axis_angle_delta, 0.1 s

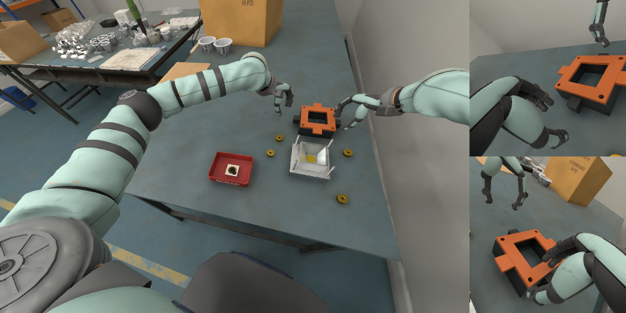R 664 -108 87, -7 29 -95, 87 49 8, 43, tips 13 11 105, 18 66 105, 3 67 105. L 681 71 83, -3 -26 -97, -93 35 -6, 40, tips 13 -13 104, 18 -66 106, 4 -66 105. Base. Camera 217 32 463, 48 29 -83, 36 -92 -11

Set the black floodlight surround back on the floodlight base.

right position: 2.9 -1.4 -0.9; rotation: 0.07 0.23 -0.97 13.7; gripper: 4.1; thumb: 0.0 0.2 0.0; index: 0.0 -0.2 0.0; middle: 0.0 -0.1 0.0
left position: 1.0 -1.6 -0.7; rotation: -0.19 0.18 0.97 13.1; gripper: 4.1; thumb: 0.0 0.0 0.0; index: 0.0 0.0 0.0; middle: 0.0 0.1 0.0
base: 0.0 0.0 0.0
